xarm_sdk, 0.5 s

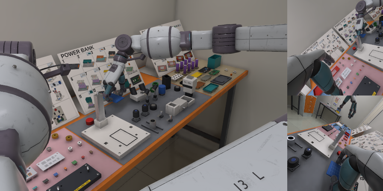R 903 -16 60, 1 0 -100, -9 100 0, 30, tips 24 24 136, 25 92 136, 9 56 79. L 726 419 224, 0 0 -100, -94 34 0, 119, tips 22 14 152, 30 -130 154, 6 -130 154. Base. Camera 129 645 608, 59 -66 -47, -75 -66 -2
right.set_servo_cartesian([902.8, -15.7, 59.9, -179.9, 0.4, -174.6])
right.set_gripper_position(211)
right.move_thumb(23.8, 23.9, 136.0)
right.move_index(24.6, 92.1, 136.4)
right.move_middle(8.8, 55.6, 78.8)
left.set_servo_cartesian([726.2, 419.3, 224.1, 179.8, 0.0, -109.7])
left.set_gripper_position(850)
left.move_thumb(21.6, 13.5, 151.9)
left.move_index(29.9, -129.7, 153.6)
left.move_middle(5.8, -130.2, 154.5)
base.move(0.0, 0.0, 0.0)

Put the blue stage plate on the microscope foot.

right.set_servo_cartesian([876.6, 2.1, 184.6, -180.0, 0.2, -174.8])
right.set_gripper_position(101)
right.move_thumb(23.8, 30.3, 134.6)
right.move_index(24.9, 86.5, 134.6)
right.move_middle(8.7, 55.7, 79.1)
left.set_servo_cartesian([725.5, 419.3, 224.2, 179.8, 0.0, -109.7])
base.move(-0.1, 0.0, 0.0)
